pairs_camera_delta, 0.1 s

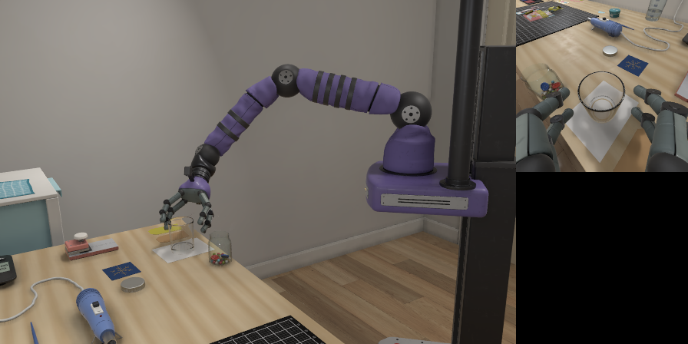R -204 140 1351, -19 76 -62, -97 -4 25, 93, tips 18 -54 146, 18 54 147, -18 54 147, -18 -54 147. Camera 1297, -3 -97 -25

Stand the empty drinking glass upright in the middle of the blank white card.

position x=+4 y=-39 z=+12 rotation rx=+0.0 ry=+0.0 rz=-0.1 grip=+1 thumb thumb_x=+0 thumb_y=+0 thumb_z=+0 index index_x=+0 index_y=+1 index_z=+0 middle middle_x=+0 middle_y=+1 middle_z=+0 ring ring_x=+0 ring_y=-1 ring_z=+0
